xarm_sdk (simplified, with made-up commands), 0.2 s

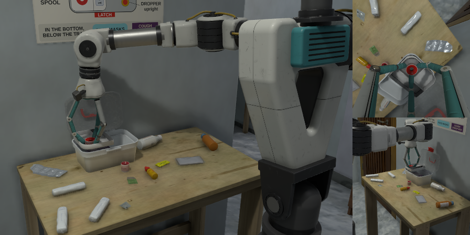R 599 216 98, 6 2 -100, 97 23 6, 31, tips 0 -23 199, 20 12 199, -18 10 198. Base. Camera -397 578 558, 78 -53 -35, -55 -83 3
arm.set_servo_cartesian([599.0, 215.8, 98.3, 176.6, -0.4, 103.3])
arm.set_gripper_position(153)
arm.move_thumb(0.0, -22.6, 199.1)
arm.move_index(19.6, 12.3, 198.7)
arm.move_middle(-17.9, 10.3, 198.2)
base.move(0.0, 0.0, 0.0)

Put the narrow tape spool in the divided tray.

arm.set_servo_cartesian([598.1, 216.4, 82.4, 176.9, -1.2, 103.2])
arm.set_gripper_position(276)
arm.move_thumb(0.0, -32.6, 201.0)
arm.move_index(29.6, 19.3, 200.7)
arm.move_middle(-30.9, 20.3, 201.3)
base.move(0.0, 0.2, 0.0)
